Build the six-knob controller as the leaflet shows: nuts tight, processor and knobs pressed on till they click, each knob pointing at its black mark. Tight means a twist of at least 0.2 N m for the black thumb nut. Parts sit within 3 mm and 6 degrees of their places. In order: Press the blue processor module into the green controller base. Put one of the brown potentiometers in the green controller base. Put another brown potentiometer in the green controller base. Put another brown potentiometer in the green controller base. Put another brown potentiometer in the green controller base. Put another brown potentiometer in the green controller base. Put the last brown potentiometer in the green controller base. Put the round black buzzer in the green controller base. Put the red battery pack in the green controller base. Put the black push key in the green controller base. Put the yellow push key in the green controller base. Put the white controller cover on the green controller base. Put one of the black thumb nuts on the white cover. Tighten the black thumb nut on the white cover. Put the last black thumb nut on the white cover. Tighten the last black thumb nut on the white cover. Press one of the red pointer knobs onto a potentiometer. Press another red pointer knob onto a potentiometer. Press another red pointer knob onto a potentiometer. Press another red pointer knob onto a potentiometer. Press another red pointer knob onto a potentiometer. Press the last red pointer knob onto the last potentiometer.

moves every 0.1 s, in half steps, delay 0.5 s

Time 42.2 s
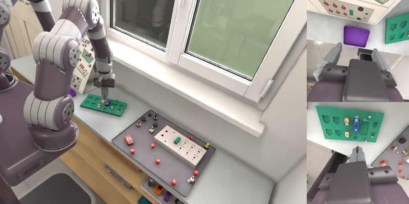C539 R459666452501600500599499512005e452551412 L398664481500600501580500440094e387543456

R498550498
R500534498502498500500
R500518498
R500508498
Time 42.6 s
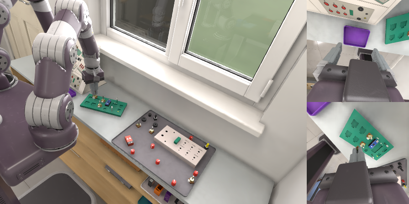C539 R443671463501600499575500566005e442560420 L398664481500600501580500440094e387543456

hold
hold
hold
R500504498500502500500
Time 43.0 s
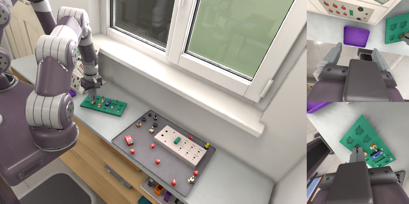C539 R442680463500600500572500569005e442566423 L398664481500600501580500440094e387543456

R500510498
R500510498500502500500
R500506498
R500506498
R500508498
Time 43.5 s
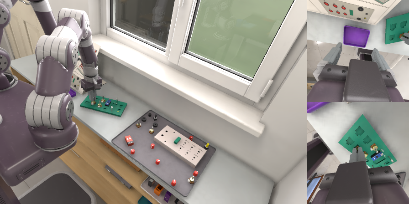C539 R442681463500600500573500569005e442566424 L398664481500600501580500440094e387543456

R500506498
hold
hold
R500502498500500500514
